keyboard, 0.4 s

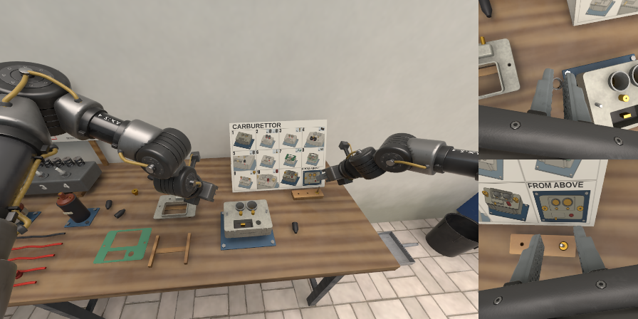R 339 511 516, -18 81 55, 95 0 31, 38. L -106 473 399, 19 84 51, 94 0 -35, 14. Base. Camera 1474, 0 63 77, 100 0 0

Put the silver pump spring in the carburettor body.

L> d85 s36 e5 x13
